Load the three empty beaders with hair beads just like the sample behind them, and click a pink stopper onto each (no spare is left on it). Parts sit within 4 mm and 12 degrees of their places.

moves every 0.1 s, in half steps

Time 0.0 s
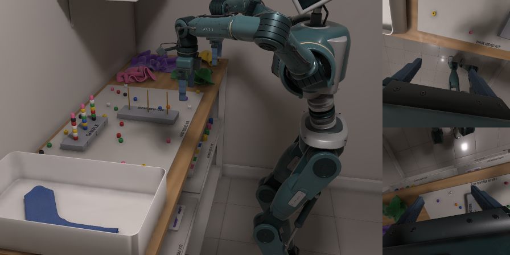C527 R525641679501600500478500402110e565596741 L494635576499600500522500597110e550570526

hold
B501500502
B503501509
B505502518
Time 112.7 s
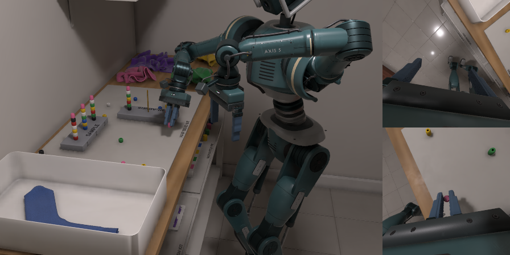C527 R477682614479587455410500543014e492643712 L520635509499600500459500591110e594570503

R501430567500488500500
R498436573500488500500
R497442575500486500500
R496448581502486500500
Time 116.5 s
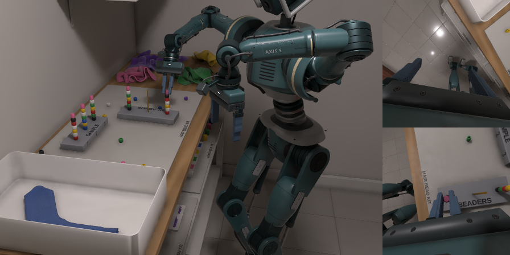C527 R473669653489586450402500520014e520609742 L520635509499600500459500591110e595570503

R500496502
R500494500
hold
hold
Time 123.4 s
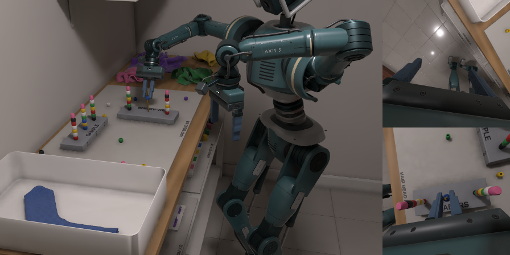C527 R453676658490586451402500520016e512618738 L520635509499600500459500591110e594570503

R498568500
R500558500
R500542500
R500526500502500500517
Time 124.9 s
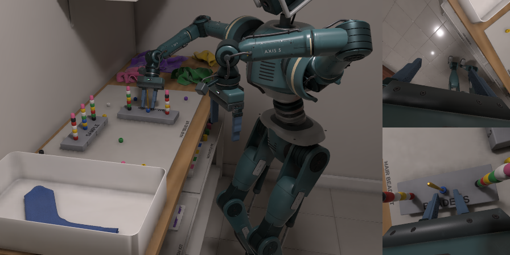C527 R452689666489587452402500522033e512619738 L520635509499600500459500591110e594570503

R451478570500508500500
R428474555500508500500
R410472531500508500500e466522479
R402472509500508500500
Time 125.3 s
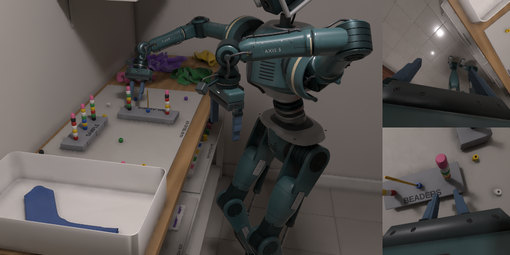C527 R435683675486587452404500528033e510620737 L520635510499600500459500591110e595569503

R401472494500508500500
R404478481500510500500
R407486467500510500500
R420506449500510500500
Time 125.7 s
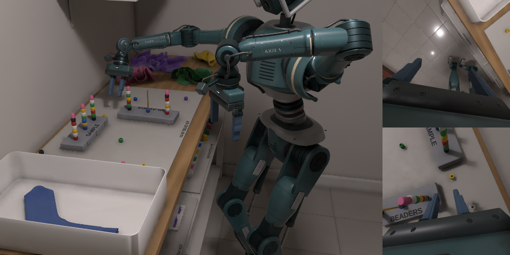C527 R414679670484586452406501534033e496627724 L520635510499600500459500591110e594569503

R435528438502508502500
R456544444502508502500
R475552454500508502500
R488544469
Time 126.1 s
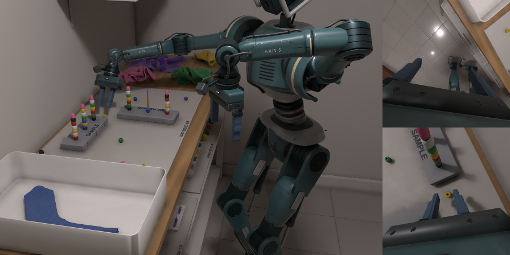C527 R406689659481586453408500539033e487633711 L520635509499600500459500591110e594569503

R493530482502504500500
R497514493
R500504498500500500500
hold
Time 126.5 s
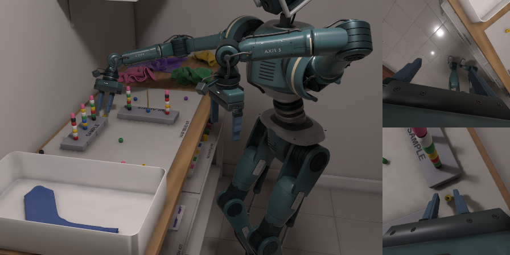C527 R406691658480587454408500539033e486635709 L520635509499600500459500591110e594569503

hold
R500522500
R500540502
R500536502
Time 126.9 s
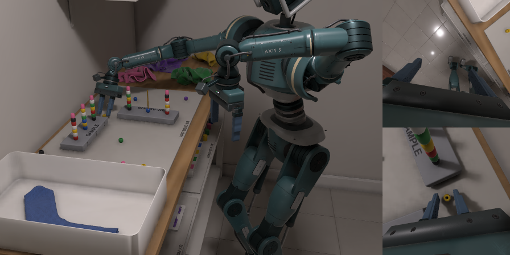C527 R406696658481587454408500539033e487636708 L520635509499600500459500591110e594569503

R500518500500500500474
hold
hold
hold
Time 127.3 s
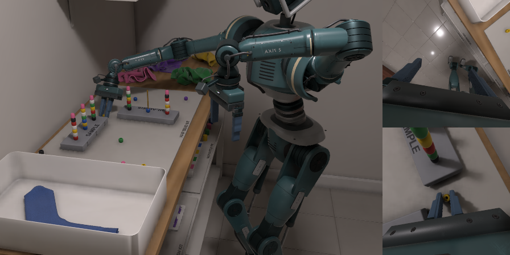C527 R406698658481587454408500539017e487637707 L520635509499600500459500591110e594569503

hold
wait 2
R503476507
R509450516500498500500
R518428524500494500500
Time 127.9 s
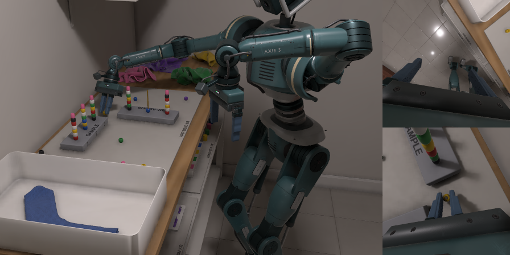C527 R406693660481587454408500539016e487635710 L520635509499600500459500591110e594569503

R525414528500492500500
R533408529500490500500
R543410527498490500500
R556418524498492500500
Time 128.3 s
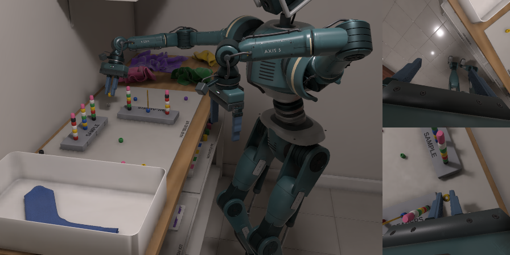C527 R414673666483587453406500533016e493627720 L520635509499600500459500591110e594569503

R567428520500492500500
R581446512500490498500
R593464504500490498500
R600484498500490498500
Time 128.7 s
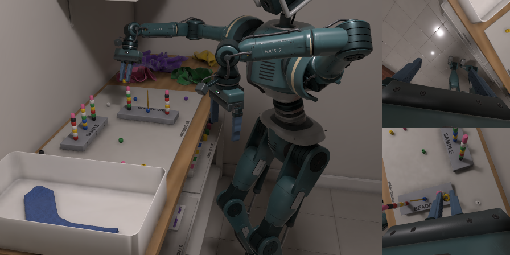C527 R428661669486587452404499528016e504620732 L520635509499600500459500591110e594569503

R600500490498490500500
R589510485498492500500
R573514484500494498500
R550514484500496498500
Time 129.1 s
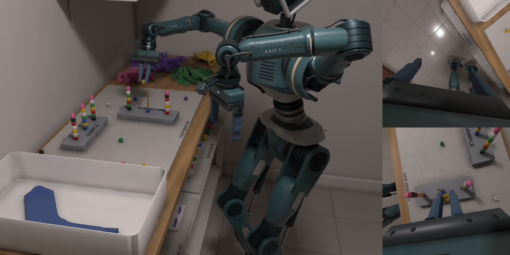C527 R448661667488587451402499522016e515613740 L520635509499600500459500591110e594569503

R529510486
R512506492498498500500
hold
hold
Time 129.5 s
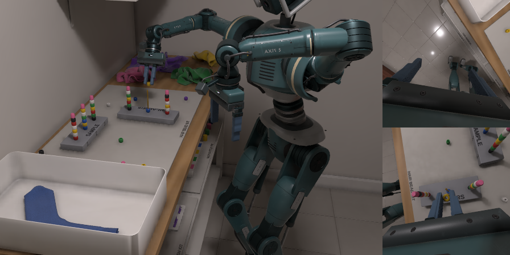C527 R454663664490586450402500520016e517612741 L520635509499600500459500591110e594569503

R500500500
R499500496
R494502478
R491506462
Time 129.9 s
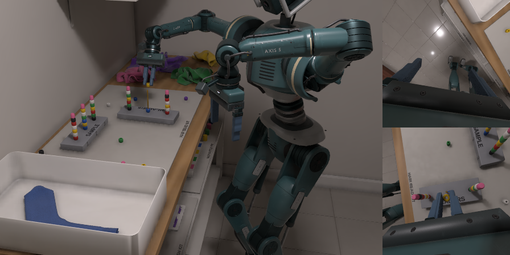C527 R453663661490586451402500520016e515613740 L520635510499600500459500591110e594569503

R494510470
R498512489
R500518500
R500524502
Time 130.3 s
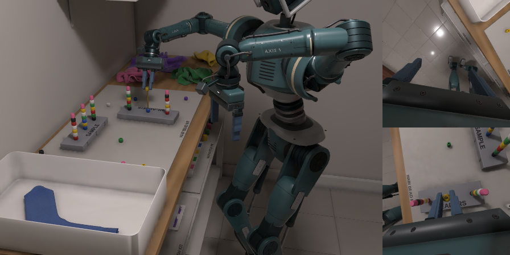C527 R453666658490586451402500520016e512616738 L520635510499600500459500591110e594569503

R500532500
R500538500
R500550502
R498558502
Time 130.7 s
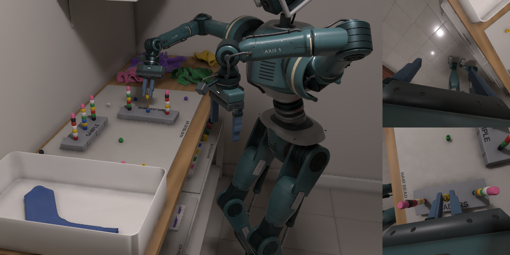C527 R453677659490586451402500520016e512617738 L520635509499600500459500591110e594569503

R498556500
R500548498
R500534500
R500522500502500500516
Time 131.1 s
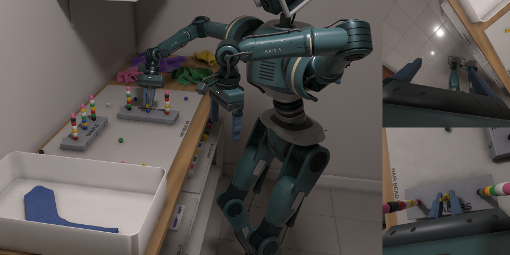C527 R453686659490586451402500520016e511619737 L520635509499600500459500591110e594569503

R500510500
R500504500500500500500
hold
hold
hold
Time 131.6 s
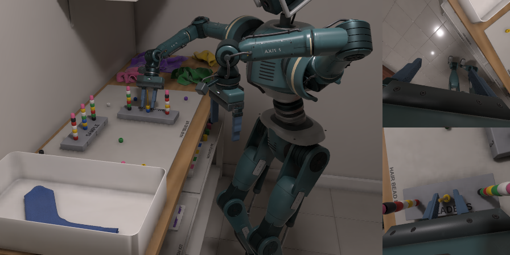C527 R453687659490587451402500520032e510620737 L520635509499600500459500591110e594569503

R501498525500504500500
R500496551500506500500
R490498578500512500500
R477500593500516500500
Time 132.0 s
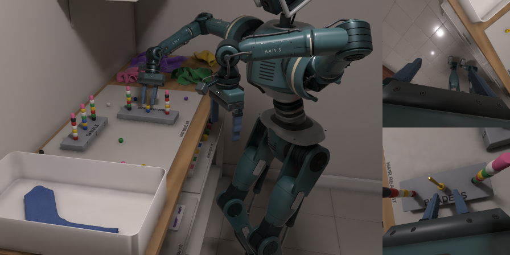C527 R452686669487586451403500525032e515615740 L520635509499600500459500591110e594569503

R466502599500518500500
R456504595500520500500
R449506592500520500500
R445510589500518500500
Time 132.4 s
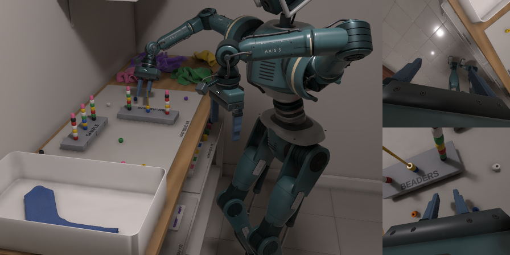C527 R444687687481586453407500537032e518611741 L520635509499600500459500591110e594569503

R450512578500516500500
R459514563500514500500
R471514541502510500500
R483514523502506500500
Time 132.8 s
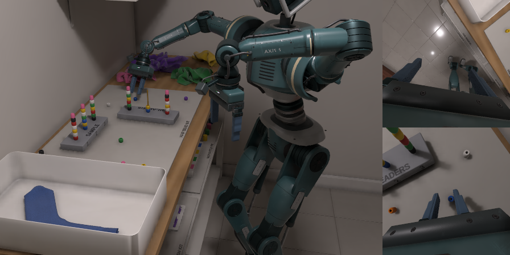C527 R434690704476586456412500548032e516614740 L520635510499600500459500591110e594569503

R492508511
R497504504500502500500
R500500500
hold
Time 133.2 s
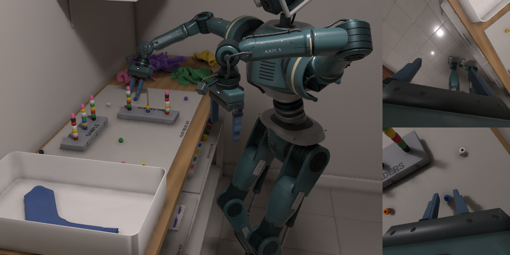C527 R433691705475587456413500549032e515615740 L520635509499600500459500591110e594569503

hold
R500500500
R500512500
R502530500
R502536498
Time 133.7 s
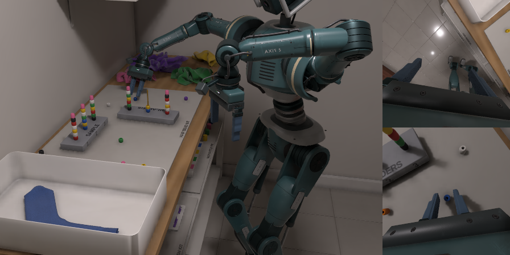C527 R433694705475587456413500549032e515616740 L520635509499600500459500591110e594569503

R500526500
R500512500500500500474
R500502500
hold
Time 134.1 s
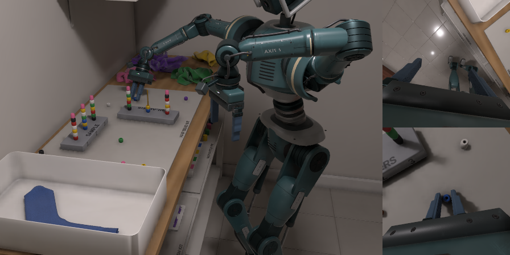C527 R433698705475587456413500549023e514617739 L520635509499600500459500591110e594569503

hold
hold
R500498500
hold
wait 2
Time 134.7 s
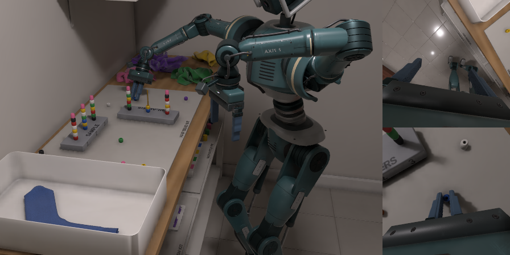C527 R433697705475587456413500549016e514617739 L520635509499600500459500591110e594569503

R504480493500498500500
R510458482500494500500
R522442464500490500500
R531438447500486500500
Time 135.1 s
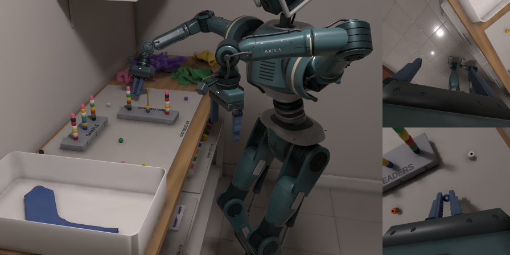C527 R436688699478587455410500544016e516614740 L520635509499600500459500591110e594569503

R535436436500484500500
R538440432500484498500
R539446430500484498500
R537448430498484500500
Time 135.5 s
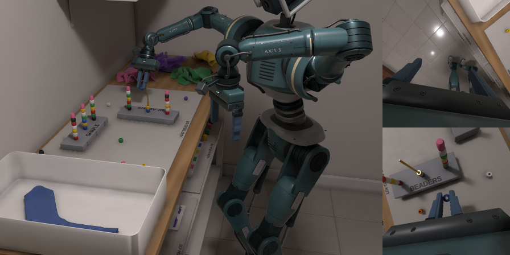C527 R444675684483587453406500533016e519610742 L520635509499600500459500591110e594569503

R537448426498484500500
R539452428500486500500
R533460435500486500500
R526468444500488500500
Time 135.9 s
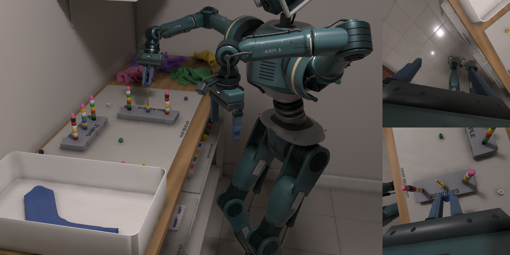C527 R452665669488587452403499523016e519610742 L520635509499600500459500591110e594569503

R517478458498492500500
R509488473498496500500
R505496487500498500500
R501498496
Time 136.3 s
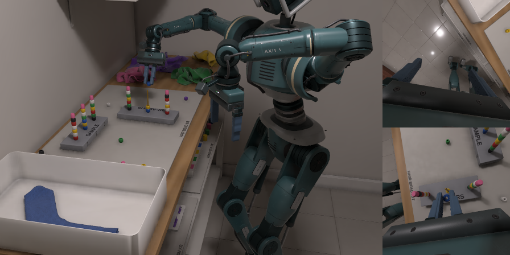C527 R454663664490587451402500520016e517612741 L520635509499600500459500591110e594569503

hold
hold
R495504476
R490508457
R492510470
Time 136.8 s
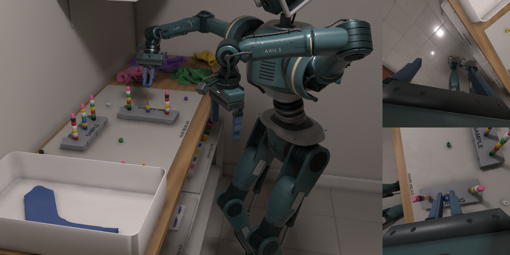C527 R453663660490587451402500520016e513615739 L520635510499600500459500591110e594569503

R498512491
R502518500
R500526500
R498538500
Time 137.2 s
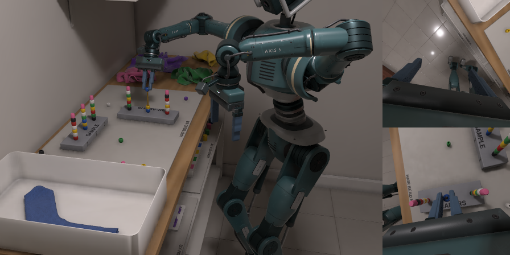C527 R453667658490587451402500520016e512617738 L520635510499600500459500591110e594569503

R500548500
R500554500
R498556500
R498544500
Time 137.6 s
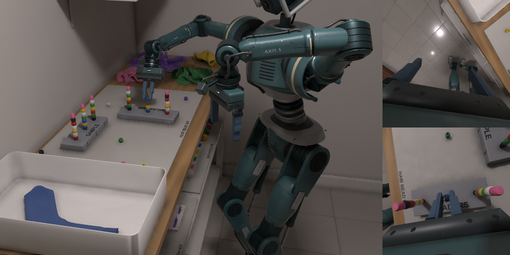C527 R453679658490587451402500520016e511619737 L520635510499600500459500591110e594569503

R500528500500500500517
R500514500
hold
hold
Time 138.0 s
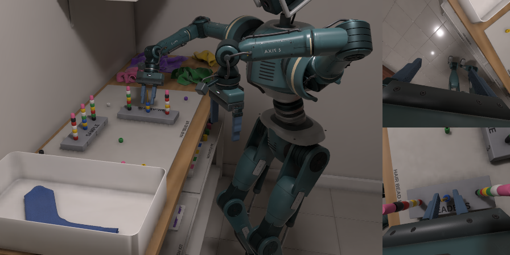C527 R453683658490587451402500520033e511620737 L520635509499600500459500591110e594569503

hold
hold
R502478513
R503452525500498500500
R501424525
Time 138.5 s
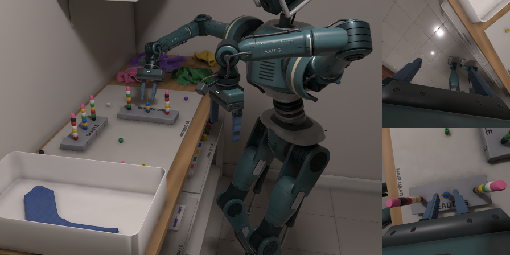C527 R453678661490587451402500519033e513617739 L520635509499600500459500591110e594569503

R494412509500496500500
R480430467
R468462426500496498500e435552456
R462496407500496498500e421558437
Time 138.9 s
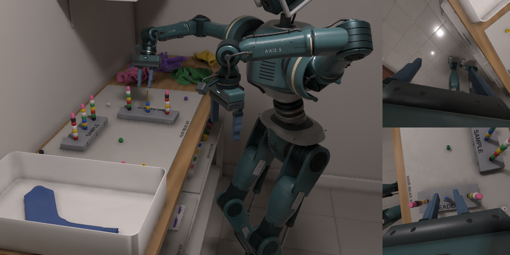C527 R450664658491587451402500517033e507620735 L520635510499600500459500591110e594569503

R461518402500496500500
R464534403
R466542405500496500500
R468550408
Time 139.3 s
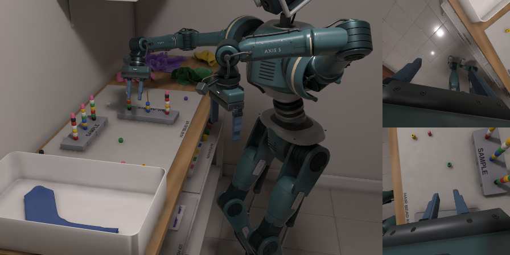C527 R441669634494587451401501514033e492632718 L520635510499600500459500591110e594569503

R469556410498496502500
R470558414
R470560418500498502500
R473558429500498500500
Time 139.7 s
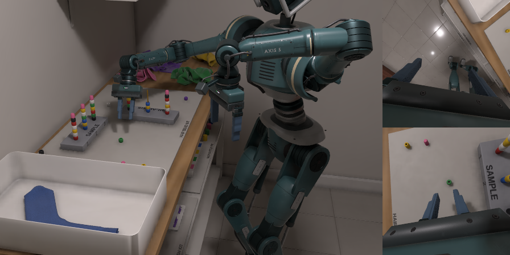C527 R434682614495587450401500511033e484640700 L520635510499600500459500591110e594569503

R480552445500498500500
R487540463500498502500
R493526476
R496512489
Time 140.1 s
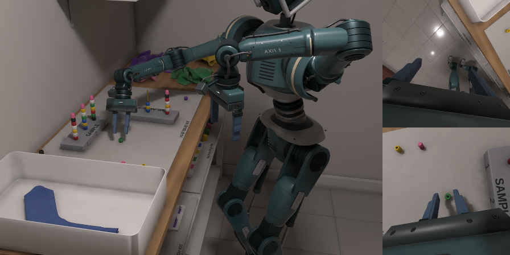C527 R431691605496587450400500509033e482644690 L520635509499600500459500591110e594569503

R498504498
hold
hold
hold
hold
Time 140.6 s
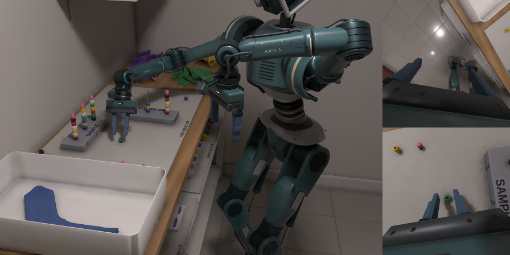C527 R431691605495587450400500510033e482644690 L520635509499600500459500591110e594569503

R500520500
R502540500
R502536500
R500518502500500500474
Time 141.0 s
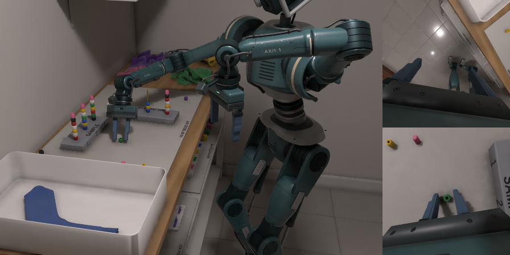C527 R431697605495587450400500510033e483646689 L520635509499600500459500591110e594569503

hold
R500500500
hold
hold
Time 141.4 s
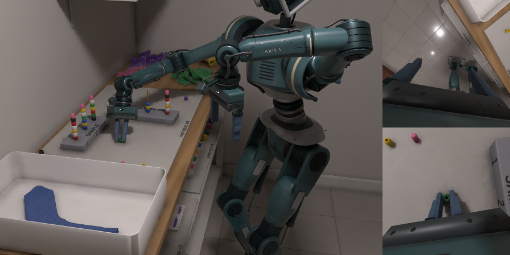C527 R431698605495587450400500510016e483646689 L520635509499600500459500591110e594569503

R500498500
hold
hold
hold
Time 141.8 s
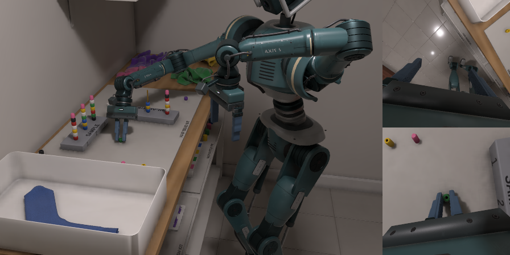C527 R431698605495587450400500509016e483646689 L520635509499600500459500591110e594569503

R502478509
R508452522
R516434544500502500500
R525428560500504500500
